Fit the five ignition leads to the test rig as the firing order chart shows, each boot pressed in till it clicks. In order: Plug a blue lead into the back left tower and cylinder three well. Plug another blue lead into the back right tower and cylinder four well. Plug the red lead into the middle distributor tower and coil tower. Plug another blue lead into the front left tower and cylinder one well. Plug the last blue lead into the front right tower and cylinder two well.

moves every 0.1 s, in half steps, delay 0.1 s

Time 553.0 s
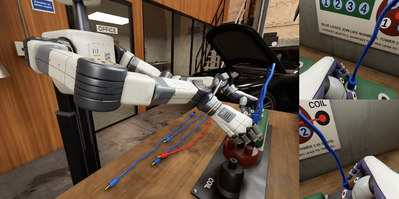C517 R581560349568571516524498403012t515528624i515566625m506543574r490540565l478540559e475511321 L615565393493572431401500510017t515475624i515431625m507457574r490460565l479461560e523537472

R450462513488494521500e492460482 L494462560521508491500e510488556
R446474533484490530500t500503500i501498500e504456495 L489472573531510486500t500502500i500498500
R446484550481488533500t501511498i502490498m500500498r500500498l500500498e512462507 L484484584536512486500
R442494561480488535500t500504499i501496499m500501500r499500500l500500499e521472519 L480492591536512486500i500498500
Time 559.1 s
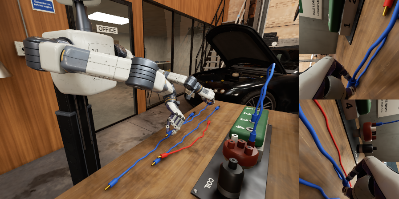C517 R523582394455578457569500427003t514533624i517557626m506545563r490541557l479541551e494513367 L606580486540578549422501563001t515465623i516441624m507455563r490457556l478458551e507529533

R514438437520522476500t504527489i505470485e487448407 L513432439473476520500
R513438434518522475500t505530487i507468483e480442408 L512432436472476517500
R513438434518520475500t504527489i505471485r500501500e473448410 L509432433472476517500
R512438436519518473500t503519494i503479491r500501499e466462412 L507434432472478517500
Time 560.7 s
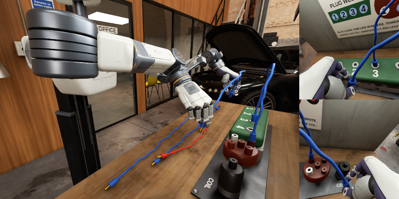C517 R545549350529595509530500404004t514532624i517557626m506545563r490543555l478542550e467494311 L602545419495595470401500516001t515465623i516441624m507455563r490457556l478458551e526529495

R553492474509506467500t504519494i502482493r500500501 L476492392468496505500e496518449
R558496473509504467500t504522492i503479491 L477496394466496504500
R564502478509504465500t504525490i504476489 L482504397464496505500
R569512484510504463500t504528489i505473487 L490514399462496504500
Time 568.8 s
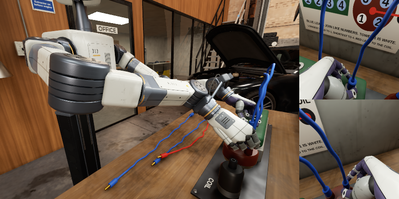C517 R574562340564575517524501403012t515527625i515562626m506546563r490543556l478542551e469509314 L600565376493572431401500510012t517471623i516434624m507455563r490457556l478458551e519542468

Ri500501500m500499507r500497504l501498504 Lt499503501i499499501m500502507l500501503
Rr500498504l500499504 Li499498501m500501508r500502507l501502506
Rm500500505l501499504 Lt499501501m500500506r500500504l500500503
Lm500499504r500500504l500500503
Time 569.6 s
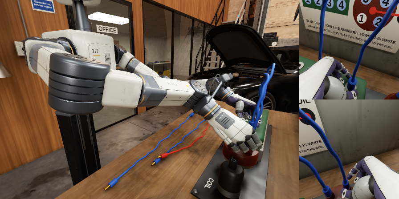C517 R574562340564575517524501403013t515528625i515566626m506543574r490540565l479539560e469509314 L600565376492572431401499510016t515475625i515432626m507456573r490459565l478460558e519542468

R468466494499498504500 L502466533503502499500r500501501
R452460501494496515500e483464478 L494460549515504495500
R447464516488494525500t500502500i500498500e492454486 L484466556528506489500
R438476534486494531500t500507499i501494499m500500499l500500499e501462496 L475478563535508488500l500501500
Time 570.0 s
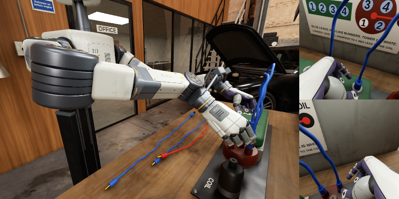C517 R567556340559579516526500403013t515528625i515566626m506543574r490540566l479539560e465505310 L600559383493577436401501512016t515475625i515432626m507457574r490460566l479460559e520542474

R431488544484494535500t500501500i500499500m500500501l501500500e507468503 L467490569537510489500
R428494551484492537500e513472510 L462492571537510489500
R428496553484492537500e521472517 L459496572537510489500
R430496552484492537500 L460496568537510489500
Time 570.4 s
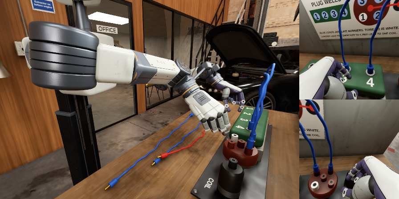C517 R552554348538592509531496405009t515530624i515565625m507543574r490540566l479539559e467498310 L593557398498591458402506519016t515475625i515432626m507457574r490460566l479461559e521540485

R434502549484492537500 L466502566539510487500
R446512539484492537500 L476508555537510487500
R454524529484492537500 L486518546537508489500
R464532520484492535500 L494526538537508489500
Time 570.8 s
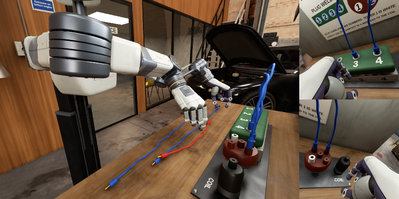C517 R538555357515599499538493408010t515529625i515565626m507543575r490540566l479539559e472495315 L587558412505598483404509527016t515475625i515432626m507457574r490460566l479461559e521538496

R469538520484492535500e532498534 L497530535537510489500
R469540518484494537500e534492539 L498532533537510489500
R472536517484494535500e535484544 L498532533537508489500e500496504
R470538516484492535500e533482547 L498532533537508487500e502492507
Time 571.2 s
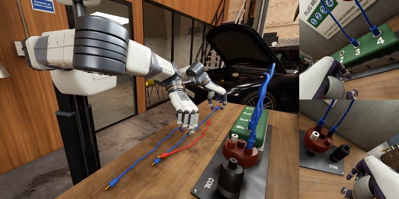C517 R530562360490599488544493410010t515529625i515565626m507543575r490540566l479539559e478494322 L586564420513599509407509535016t515475625i515432626m507457574r490460566l479461559e521537498

R470538516484492535500e535486552 L498534533537510487500
R470538516484492535500e530504548 L500532534537510487500
R470540516484492535500e529520548 L499534536537508489500
R470542516484494535500e525528546 L498536533537508489500
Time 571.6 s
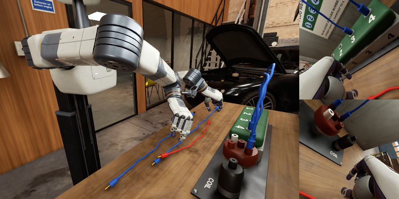C517 R523570363468592476550495414010t515529625i515565626m507543575r490540566l479539559e484492331 L586571428523591533410507544016t515475625i515432626m507457574r490460566l479461559e521535500

R475540516485494533500 L499534530535508488500
R477540515485492533500 L498536527535508488500
R478540513486492531500 L498538523532508489500
R483538511489494523500 L497538518525506491500
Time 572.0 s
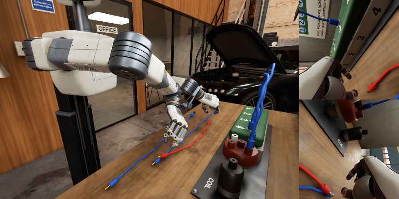C517 R517578365449578464556498417010t515529625i515565626m507543575r490540566l479539559e489499341 L586578436533578553413503550016t515475625i515432626m507457574r490460566l479461559e521537501

R484534507493496517500 L498536516517504494500
R490520503497498507500 L498522510510502497500
R496508500
R500502500500500500500 L500498500
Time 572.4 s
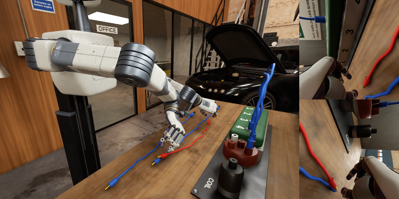C517 R514583366442571459558500418010t515529625i515565626m507543575r490540566l479539559e491504346 L586583439537571560415500552016t515475625i515432626m507457574r490460566l479461559e520539500

hold
hold
hold
R498512506494508509500 L500520500500498500500
R494526509490516515500 L500538500
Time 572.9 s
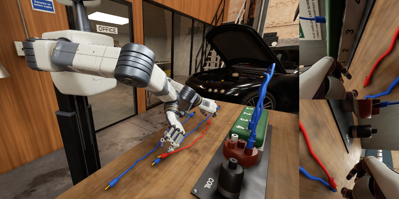C517 R514583366442571459558500418010t515529625i515565626m507543575r490540566l479539559e491505347 L586583439537571560415500552016t515475625i515432626m507457574r490460566l479461559e520539500

R497538507491514512500 L499550502500498500500e493512491
R501542503e495544517 L499546502
R500534500500500500500e492538503 L498536499
R496524499e494526500 L499524497t500498500i500501500
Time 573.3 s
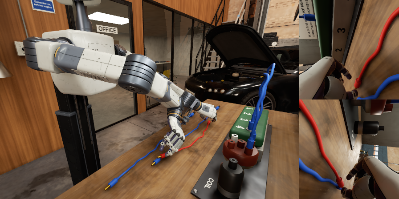C517 R514590368434564461551500414010t515529625i515565626m507543575r490540566l479539559e491512353 L586592439536571561414500551016t515475625i515432626m507457574r490460566l479461559e519541499

R500512500e494512498 L500510500t500491498i500508498m500500499r500500499
R499508502e497508501 L500506500t500498500i500501500m499500500r499500500
Lt500490498i501509498m500500499r500499499l500499499
L500502500t500503501i500498501m500500501r500500501l500500501
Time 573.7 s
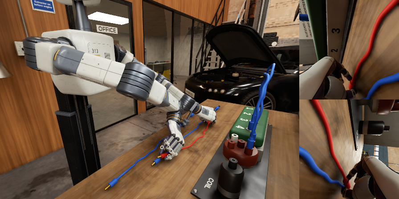C517 R513593368434564461551500414010t515529625i515565626m507543575r490540566l479539559e490517353 L586595439536571561414500551008t515470624i515436625m506457573r490460566l479461559e518542498

Ll500500501
Rt500505500i500495500 Lt500498500i500502500
Lt502484495i502515495m500500497r500500497l500499498
Rt500505500i501494500 Lt502482494i502517494l501500497
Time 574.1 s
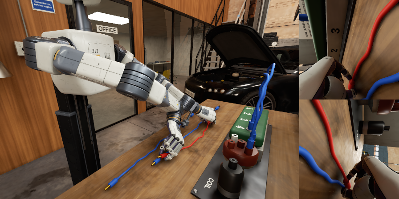C517 R513593368434564461551500414009t515530625i515564626m507543575r490540566l479539559e490516353 L586595439536571561414500551009t515470624i516436625m507457574r490460567l479461560e518542498

Rt500505500i501498500 Lt501489497i501510497m500500497r500500497l501499497
Rt500502499i501497499 Lt501489497m500500497r500500497l501499497
Rt501514495i502485495m500500498r500500499l500500499 Li502511497m500500497r500500497
Rt502525490i504474489m500500497r500500497l500500498 Lt501487496i502513496m500500497r500500497l500500498
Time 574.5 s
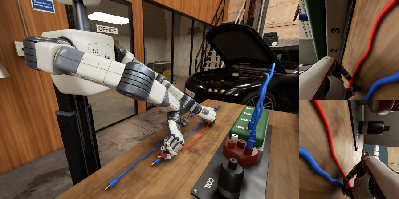C517 R513593368434564461551500414004t515533625i516561626m507543575r490540566l479539559e490516353 L586595439536571561414500551002t515465623i516440624m507456570r490460563l479460556e518542498

Rt504532486i506468485m500500497l500500497 Li502514495m500500497r500500497l500500498
Rm500500497r500500497 Lt501485495i502515495m500500497l500500498
Rt503528488i504473487m500500497r500500497l501501497 Lm500500497r500499497l500499498
Rt502520492i503481492m500500497r500500497 Lt502484495m500500497l500499498
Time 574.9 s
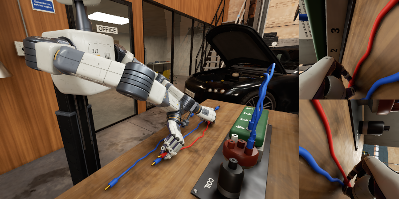C517 R513593368434564461551500414001t515535624i516558625m507544571r490540563l479539557e490516353 L586595439536571561414500551002t515465624i516440625m507456566r490460559l479460553e518542498

Rt502515495i502485495m500500497r500500497l500501498 Lt502483494i503516494m500499498
Rm500500497r500501497l500500498 Lm500499498r499499499l500499499
Rm500500497l500500498 Lt502482494i503517493
Rm500500497r500501498l500501498 Li503518493r500498499
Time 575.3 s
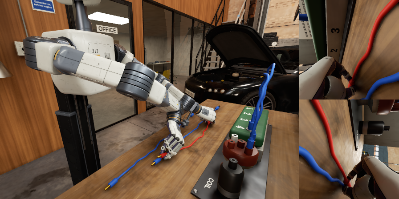C517 R513593368434564461551500414002t515534624i516559626m507544567r490540559l479540554e490516353 L586595439536571561414500551002t515465624i516440625m507455563r490459557l478458551e518542498

hold
R500496500m500501498r499501499l500501499 L500496500t502481493i503519493
R501476498e505476493 L500476500i503519492
R502452494501502496500e507454483 L501450498497498503500t503480492i503520492r499499500
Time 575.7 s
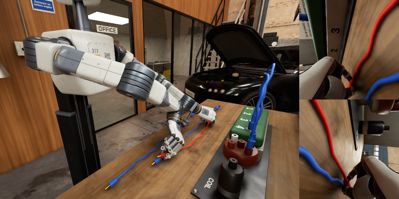C517 R513593368434564461551500414003t515534624i516559626m507544564r490541557l479541552e490516353 L586595439536571561414500551002t515465624i516440625m507455563r490457556l478458551e518542498

R507434483508504486500m500500499r500501499l500501499e500430457 L504430491486490508500t503479492i503520491
R511428472514508475500e493412441 L505422481476484512500i503521491
R513428456518510471500t502519494i503482493r500501499e482412426 L503426469471480514500t503478491
R514434448518510471500t502522492i504479491 L503430460468480515500t503477491
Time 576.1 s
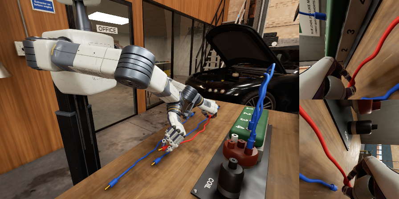C517 R515582365440572466549499413003t515534624i516559626m507545563r490542556l478542551e490503345 L586583437530577556411500546002t515465624i516441625m507455563r490457556l478458551e520538498

R514438443516510470500t503525490i505476489 L500436457469478514500t503477490i504522490
R514438441515510467500t503528488i505473487e448460413 L499434454470478512500t503476490i504523490
R511438444515510467500t503521492i503481492r500501500e442462417 L495436453468480511500
R508440445515508467500t502516495i503485495 L495436453468480511500t505477490i499524488
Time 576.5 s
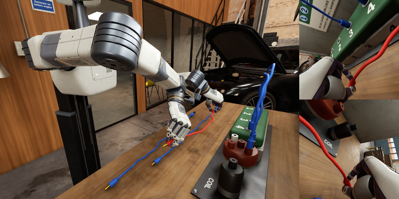C517 R518569354456587479543500410002t515534624i516558626m507545563r490543556l478542551e482491328 L586570428514590541405500532001t514464623i521441625m507455563r490457556l478458551e523535492

R506442453515508467500 L490442455467480508500
R501444460513508466500 L487442456467478507500t509476490i501526488
R496456466513506466500i501484494 L483454457467478507500
R495468470513506466500 L479466455466480504500t509473488
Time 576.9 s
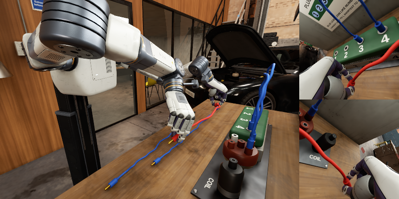C517 R520557345477597491537500407003t515534624i517559626m507545563r490543556l478542551e469484314 L584557417504598519402500518001t513464623i516441625m507455563r490457556l478458551e525534486

R498478473513506466500 L474480451466480504500i505526488e494512478
R504484478512504468500 L472484444467480502500
R514488482511504466500 L472486433466480500500t503472487i505526487
R521488480511504466500 L473488427466480500500
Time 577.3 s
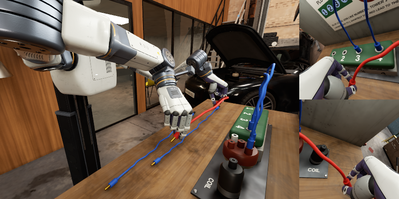C517 R521552340501600501534500406003t515534625i516559626m507545563r490543556l478542551e457483304 L578552406500600495400500503002t518465624i516441625m507455562r490457556l478458551e524536480

R530488477511502466500 L474488417466478500500
R537486478511502466500e465504480 L475488411467478498500
R543488478511502466500 L475488404465478495500
R545488479512500464500t502519494i503482493 L478488403466480493500
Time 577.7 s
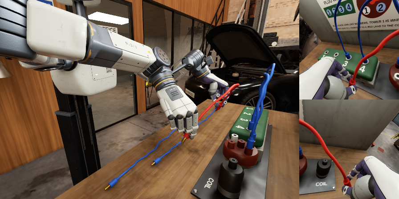C517 R528549336525597509532500405003t515534625i516559626m507545563r490543556l478542551e449485299 L573549389503596471401500488002t518465624i516441625m507455562r490457556l478458551e520541469

R547494480511500466500t503522492i504479491 L479492406467480491500t502473488e476512441
R548498482511500466500t503525490i505476489 L482500409467480491500
R552506488512500464500t503528488i505473487 L488506416465480491500
R554514489512498464500t504531486i506471486 L496514423468480489500e475510460
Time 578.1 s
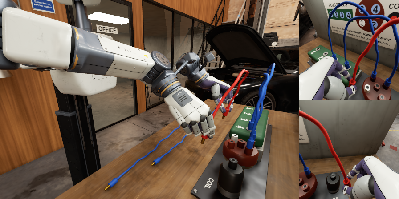C517 R538547332547587516532500405002t515534625i516558626m507545563r490543556l478542551e445489297 L569547368514586451404500473002t517465624i516441625m507455562r490457556l478458551e515544457

R557522486510498469500t504532485i506470485 L509520433472482489500e495492474
R557528481508500475500 L519528441477484489500e508478480
R545536483507500483500 L523534457485490494500e513476488
R527536485503500493500 L520536476e512480496
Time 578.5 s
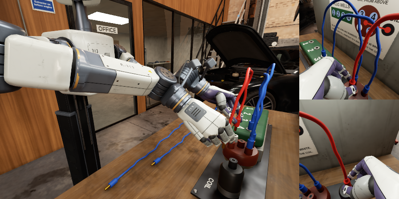C517 R551551329564573522533500405001t516535624i516558626m507545563r490543556l478542551e446496297 L571550353527573437408500461002t517465624i516441625m507455562r490457556l478458551e513543450

R512524492 L512522492498500499500e508488501
Rt503528488i505472487
Rt502520493i504480492m500501499 Lt501473488i505527487
Rt501515495i502485494
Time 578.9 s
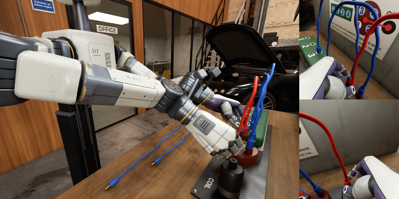C517 R555555327567571523533500406001t516535624i516558626m507545563r490543556l478542551e447499298 L574555350529571435409500459002t517465624i516441625m507455562r490457556l478458551e515540449

hold
Rt502515495
Rm500500501
hold
